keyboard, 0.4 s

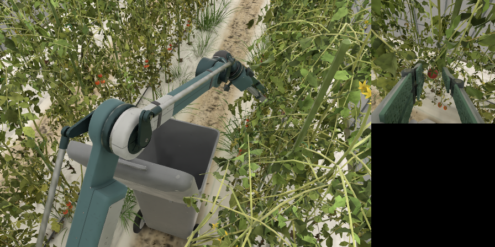R 376 855 972, 72 69 5, 7 0 -100, 46. Camera 2098, 1 74 68, 100 -1 0

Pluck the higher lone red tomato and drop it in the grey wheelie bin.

> d11 f9
